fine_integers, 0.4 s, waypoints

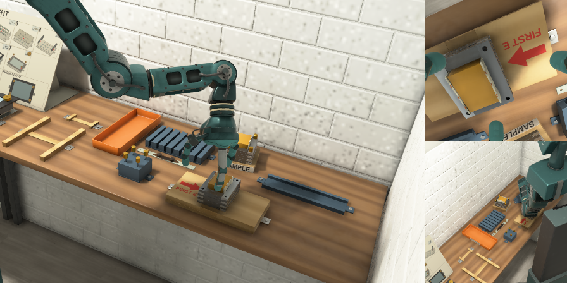R 448 -209 105, -5 7 -100, 39 92 4, 111, tips 0 -66 153, 60 35 152, -49 28 152. Base. Camera -199 -975 794, 55 66 -52, 80 -59 9
44761,-20883,10532,-6086,-30196,-880,11128,0,-6594,15255,6019,3475,15228,-4883,2819,15225,0,0,0

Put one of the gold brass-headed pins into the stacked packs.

41668,-13482,11787,-2140,-30918,-509,7924,0,-5523,15258,4153,2433,15222,-3223,1838,15228,-8,0,2
